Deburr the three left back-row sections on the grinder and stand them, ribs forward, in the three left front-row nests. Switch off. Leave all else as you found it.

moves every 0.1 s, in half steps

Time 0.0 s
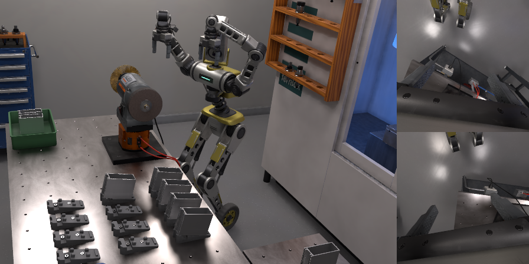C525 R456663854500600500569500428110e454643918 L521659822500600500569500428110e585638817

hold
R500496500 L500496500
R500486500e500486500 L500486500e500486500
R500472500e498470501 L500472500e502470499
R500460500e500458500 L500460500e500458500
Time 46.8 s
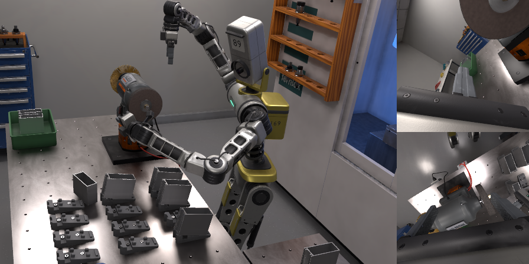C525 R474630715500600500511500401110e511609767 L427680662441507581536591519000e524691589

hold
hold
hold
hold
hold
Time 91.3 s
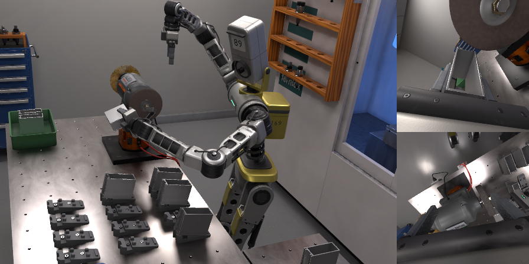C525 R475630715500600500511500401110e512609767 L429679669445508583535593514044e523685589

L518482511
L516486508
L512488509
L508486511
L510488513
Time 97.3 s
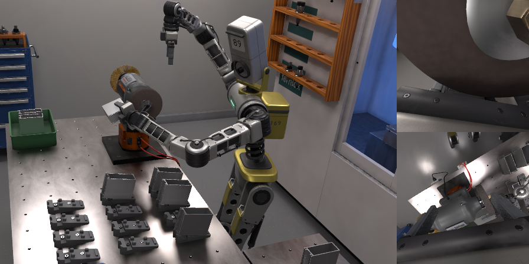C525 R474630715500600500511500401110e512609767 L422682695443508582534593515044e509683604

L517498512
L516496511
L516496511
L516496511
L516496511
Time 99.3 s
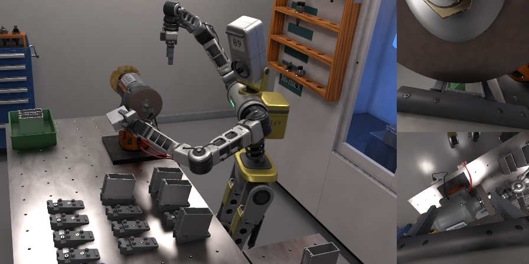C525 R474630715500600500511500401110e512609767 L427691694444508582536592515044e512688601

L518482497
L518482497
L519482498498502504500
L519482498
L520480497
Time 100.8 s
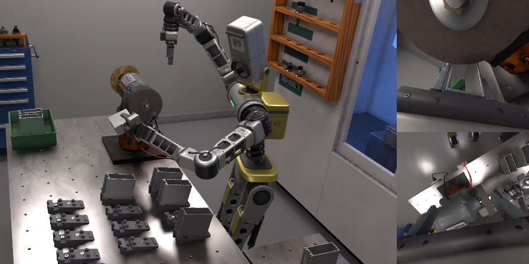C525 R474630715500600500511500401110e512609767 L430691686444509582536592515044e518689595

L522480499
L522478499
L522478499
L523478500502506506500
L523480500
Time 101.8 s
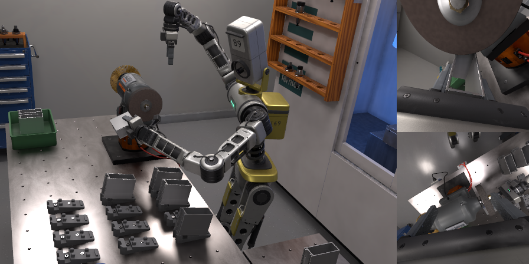C525 R474630715500600500511500401110e512609767 L434691679444509582536592514044e523690591

L518482501
L517482500
L517482500
L517484500
L516486501
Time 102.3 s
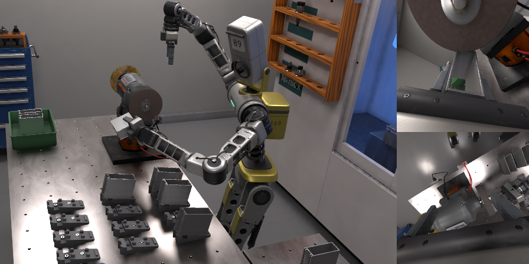C525 R474630715500600500511500401110e512609767 L435691676444509582535592514044e525691590

L516486501
L516484501
L516486501
L514486502
L513486500e503502498
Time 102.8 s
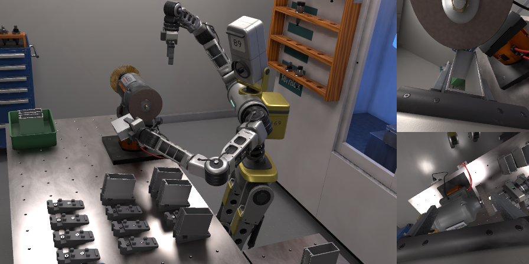C525 R474630715500600500511500401110e512609767 L436691674444509582535593514044e527692589

L514486502e503502498
L512486503
L512486503
L512486503
L511488504
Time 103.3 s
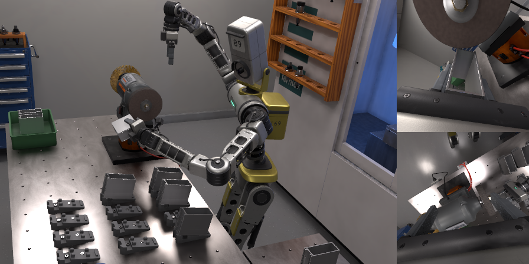C525 R474630715500600500511500401110e512609767 L436691672444509582535593514044e528691587

L511486504
L511488504
L511490504
L505494504504506502500
L496498501
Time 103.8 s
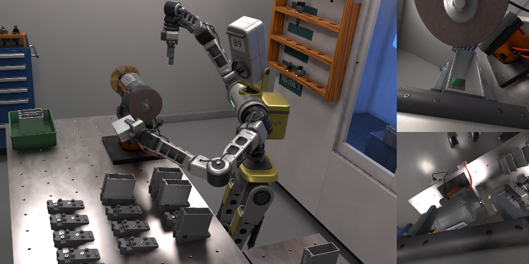C525 R475630715500600500511500401110e512609767 L436691671445508583535593514044e528692587

L483502488
L474508475
L480506480
hold
hold
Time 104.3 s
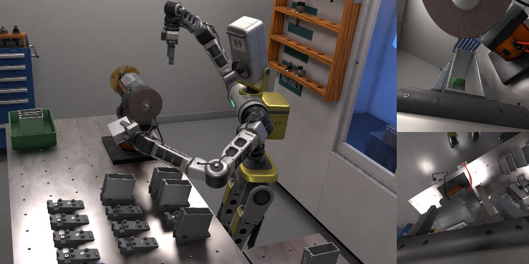C525 R475630715500600500511500401110e512609767 L433692668446507584535593515044e527695590

L502498499
hold
hold
hold
hold
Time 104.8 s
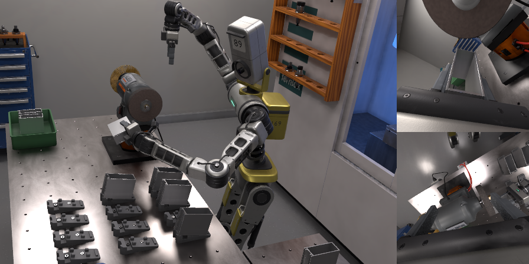C525 R475630715500600500511500401110e512609767 L433692668446507584535593515044e527695590

hold
hold
hold
hold
hold
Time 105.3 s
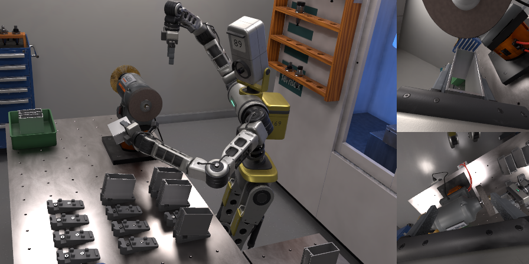C525 R475630715500600500511500401110e512609767 L433692668446507584535593515044e527695590

hold
hold
hold
hold
hold
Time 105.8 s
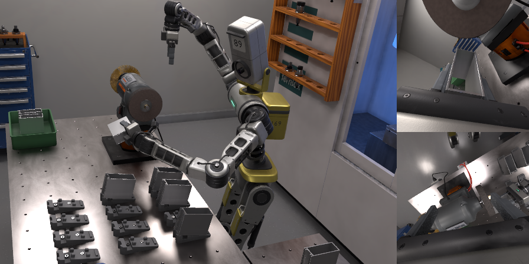C525 R475630715500600500511500401110e512609767 L433692668446507584535593515044e527695590

hold
hold
hold
hold
hold
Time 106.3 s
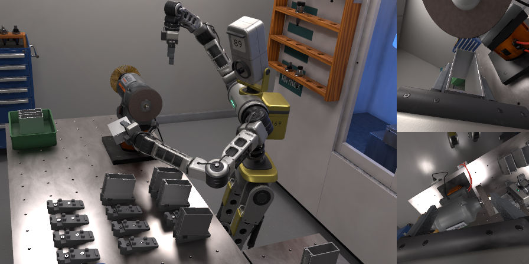C525 R475630715500600500511500401110e512609767 L433692668446507584535593515044e527695590

hold
hold
hold
hold
hold
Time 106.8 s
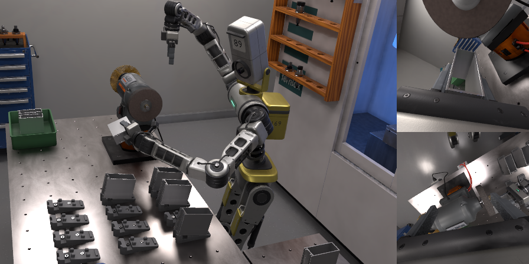C525 R475630715500600500511500401110e512609767 L433692668446507584535593515044e527695590

hold
hold
hold
hold
hold
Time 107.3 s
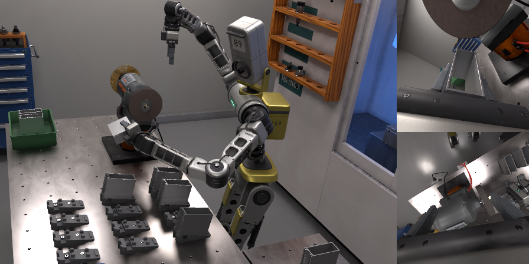C525 R475630715500600500511500401110e512609767 L433692668446507584535593515044e527695590

hold
hold
hold
L493494488506494495500
L488490474512488489500
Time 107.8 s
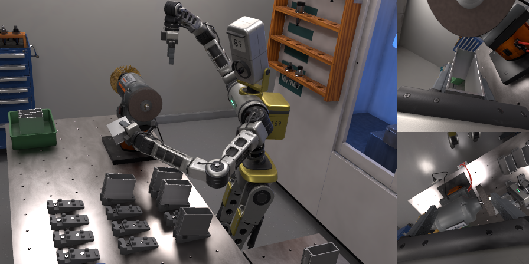C525 R475630715500600500511500401110e512609767 L432691666444506582537591518044e527695590

L483488460515484484500
L480486453519480478500
L477484450519478476500
L479484448520478477500
L479484448520476477500
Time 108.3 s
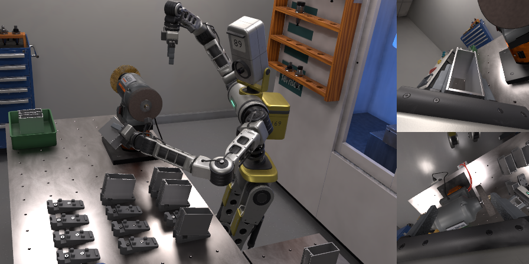C525 R475630715500600500511500401110e512609767 L427688655432506573548579538044e530690585

L479486448520476477500
L478484447520478477500
L478486447520478477500
L479486446520478477500
L479490443520476477500
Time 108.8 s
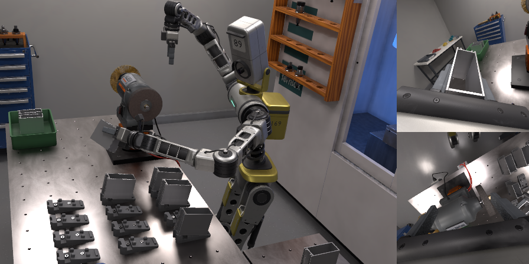C525 R475630715500600500511500401110e512609767 L421685641419510558553558562044e532679581

L482494436520474480500
L483496430520474483500
L485502424521472484500
L486506415520470487500
L487512407520468490500
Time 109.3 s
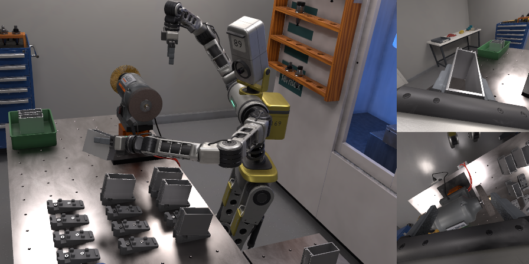C525 R475630715500600500511500401110e512609767 L415685618408515536539534585044e535668579

L489516403518468494500
L493522398518466497500
L495526394516464498500
L497526392514464499500
L497526392514466499500
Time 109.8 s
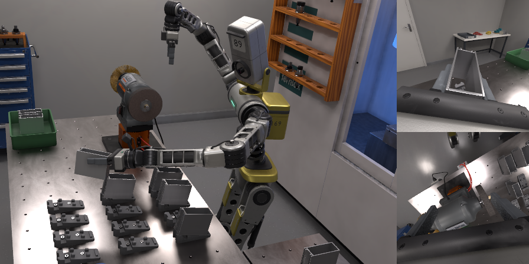C525 R475630715500600500511500401110e512609767 L413692590401514508510518598044e538668577

L498530391516466501500
L497532392516464501500
L495544401514464505500
L491554412510464510500
L487572427506466515500
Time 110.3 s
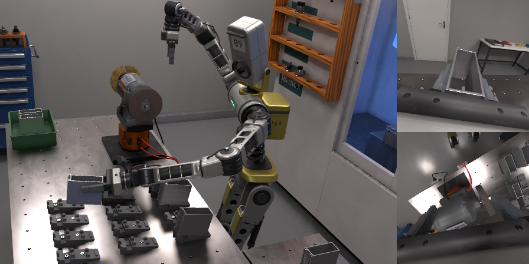C525 R475630715500600500511500401110e512609767 L412702566403511480481507598044e535676579

L483582438504468519500
L481588452503476518500
L479582466502482513500
L480570480500490507500
L484556492
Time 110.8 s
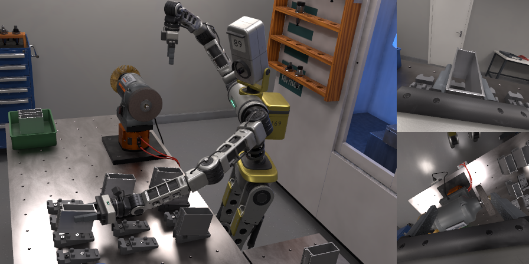C525 R475630715500600500511500401110e512609767 L407723553408500461461500592044e521694594

L490540497
L496524501
L498510501
hold
hold
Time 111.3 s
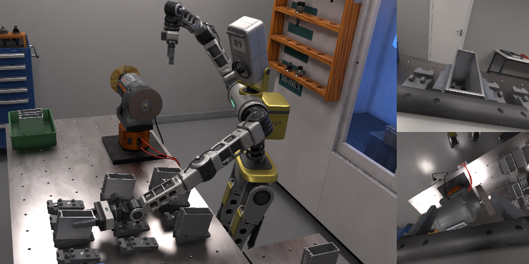C525 R475630715500600500511500401110e512609767 L406729553408500461461500592044e515698604

L500498500
hold
hold
hold
hold
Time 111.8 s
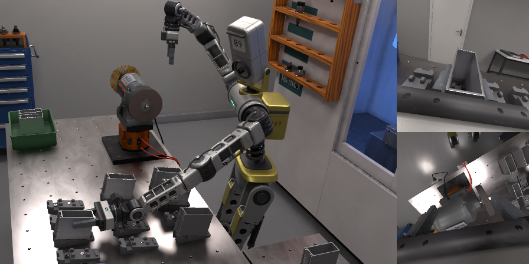C525 R475630715500600500511500401110e512609767 L406729553408500461461500592044e515698604

hold
hold
hold
hold
hold
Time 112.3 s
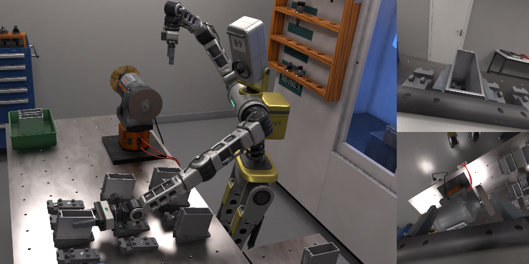C525 R475630715500600500511500401110e512609767 L406729553408500461461500592044e515698604

hold
hold
hold
hold
hold
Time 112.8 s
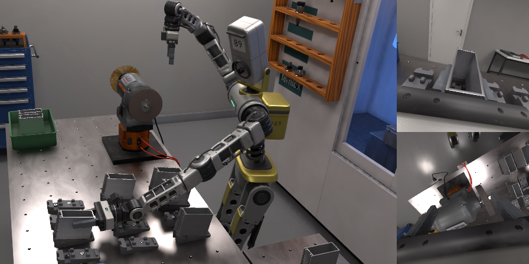C525 R475630715500600500511500401110e512609767 L406729553408500461461500592044e515698604

hold
hold
hold
hold
hold
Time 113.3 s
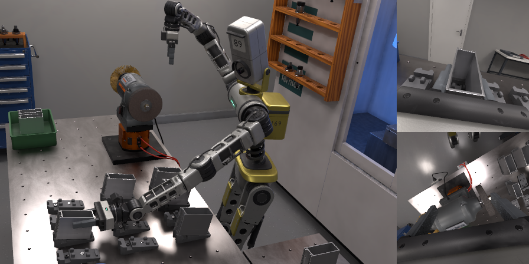C525 R475630715500600500511500401110e512609767 L406729553408500461461500592044e515698604

hold
hold
hold
hold
hold
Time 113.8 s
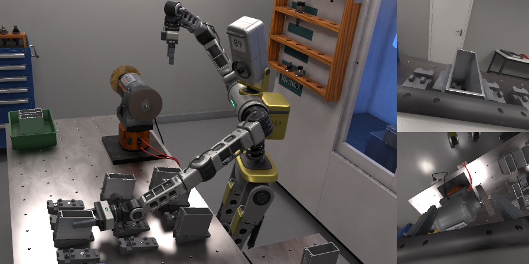C525 R475630715500600500511500401110e512609767 L406729553408500461461500592044e515698604

hold
hold
L500498500500500500522
hold
L502498499
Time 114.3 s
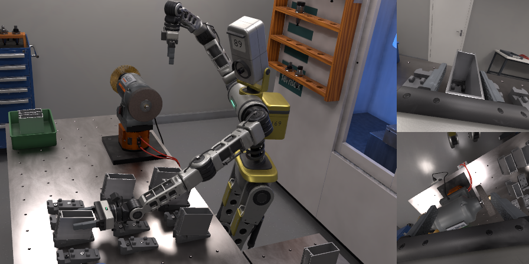C525 R475630715500600500511500401110e512609767 L406729553408500461461500592066e515698603

L508492501
L514476505e549496443
L518464507
L528460511
L544460519
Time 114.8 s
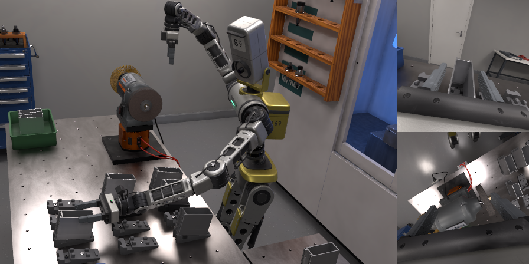C525 R475630715500600500511500401110e512609767 L410722555408500461461500592066e526696591

L558458524499504498500
L576470531499506496500
L592484536501506494500
L600494537501508494500
L600494537499508496500
